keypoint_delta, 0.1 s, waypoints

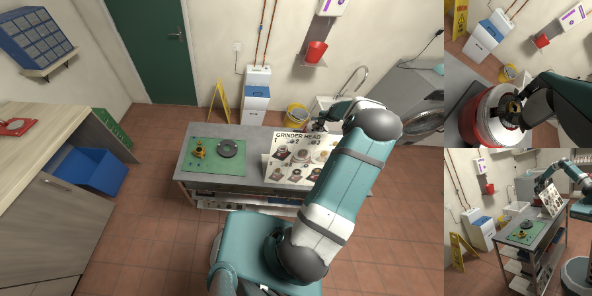R 567 641 598, 17 98 -6, 32 0 95, 11, tips 16 28 124, 15 65 125, 6 45 62. Base. Camera 796, 0 82 57, 100 0 0

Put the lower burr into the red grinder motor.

R499505500506500511498500489t502518495i503483495m500500500 B500500500
